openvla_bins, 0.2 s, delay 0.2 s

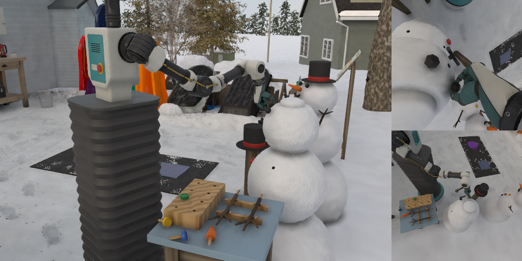R 388 -126 1854, 81 51 28, -58 67 46, 12, tips 14 29 124, 15 67 125, 6 45 63, -10 43 56, -22 42 51. Base. Camera 1451, 0 -96 -28

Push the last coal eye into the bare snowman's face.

128 128 128 128 128 128 0 128 128 128 128 128 128 128 128 128 128 128 128 128 128 128 128 128 128
